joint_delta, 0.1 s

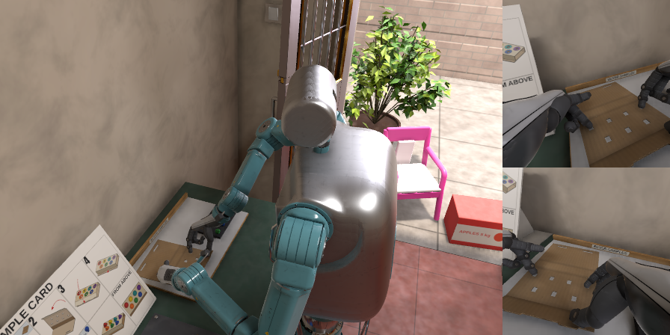R joints 64 38 -104 108 12 -50 127, 433 -64 31, -4 53 -85, 97 -20 -16, 30, tips 15 17 124, 15 80 126, 6 44 74. L joints 9 14 -26 103 17 -51 39, 456 64 28, 2 -51 -86, -100 -2 -1, 0, tips 52 -87 90, 15 -60 127, 6 -44 74. Torso joints 319. Base. Camera -14 894 1117, 22 -79 -58, -96 -28 1

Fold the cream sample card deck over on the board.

R485498500516491483506498t500500500i499497500m499500500 L506501499487506499497500t474540492i500513497m500500501 B500500500
